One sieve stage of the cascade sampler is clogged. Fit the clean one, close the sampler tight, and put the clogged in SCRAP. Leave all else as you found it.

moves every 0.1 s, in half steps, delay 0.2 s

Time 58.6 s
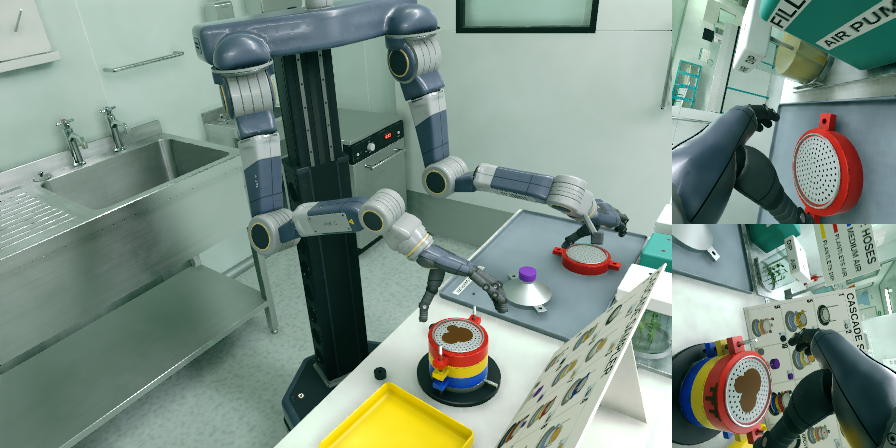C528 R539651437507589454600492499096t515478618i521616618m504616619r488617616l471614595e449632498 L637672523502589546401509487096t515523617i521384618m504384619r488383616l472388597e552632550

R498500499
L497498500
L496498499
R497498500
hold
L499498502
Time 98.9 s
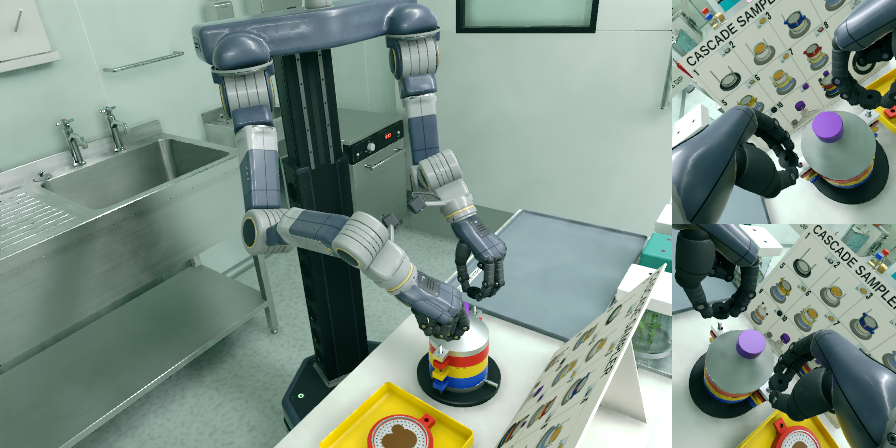C528 R527649424504599515597500476018t515529624i524563625m506561625r490542559l479541553e451619475 L548649450489599490433500574018t514471624i524437626m506438625r490458558l478459553e541633546

Rt501502499r500499502l500499502 Lt501497499m500501499l501501501
R500504503r500500502l501499502 L502504501t501498500i500501500m500501500r500500502l501501502
R502512501501500498500r500500502 L503514500501500498500t501496500i500502500
R502516501502500497500r500500502l500500502 L503520500t500494499i500503499m500502500
R502516501t500503500m499499500l500500501 L500518500t500496499r500500499
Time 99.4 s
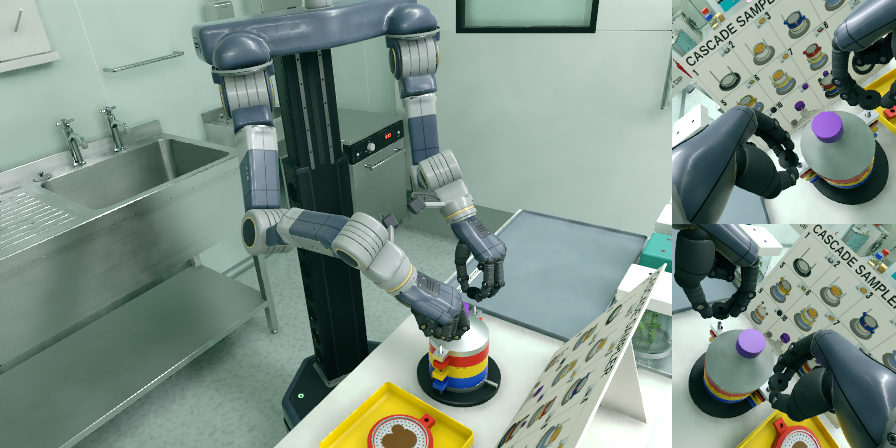C528 R527650424504599516597500476019t515528624i524564626m507562625r490541562l479539556e451620476 L548650450489599490433500574019t515472624i524437626m506438625r490459561l479460555e541633547

R500512503t500505499i499498499r499500500 L499512502498500499500l500500499
R500508503i499497499m500498499r500500498l500501498 L500508503
R500506503 L500506503t500497500i499501500m500501500r500500501
R500508503t501503499 L500508503t500498500l500500501
R499510502 L499510502
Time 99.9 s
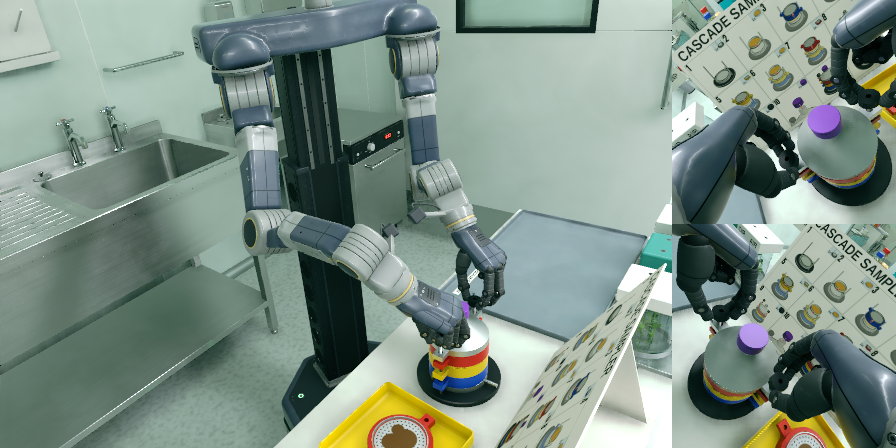C528 R527653423505599516597499476018t515529624i523564625m507562625r490541562l478540556e451620477 L548654450490599490433501574019t514472624i524438625m506438626r490459560l479460555e541633548

R498512503t501505500 L499514502m500500499r500500502l500500502
R498512503500508500500t500507499i500496499r499500499 L499510502500508500500
R500504503498522499500t500508499m500498500r499501498l501500498 L502504501500522500500
R500498503498530499500t501506499i500497499 L502500501500530500500t501498499r500501501l501500501
R500498503500534500500t501505499m500499500 L502500501500534500500
